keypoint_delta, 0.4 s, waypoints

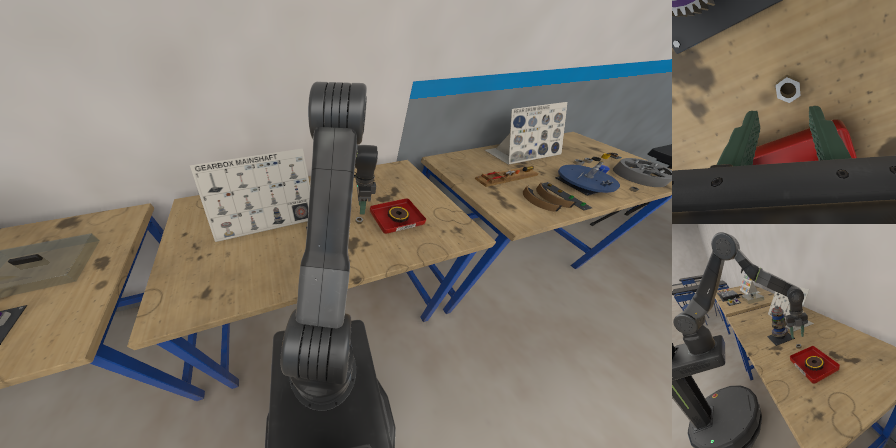R 106 600 706, 0 100 -1, 1 1 100, 46. Camera 688, 0 70 71, 100 0 0

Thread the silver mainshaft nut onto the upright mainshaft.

R509509505500500503497499503
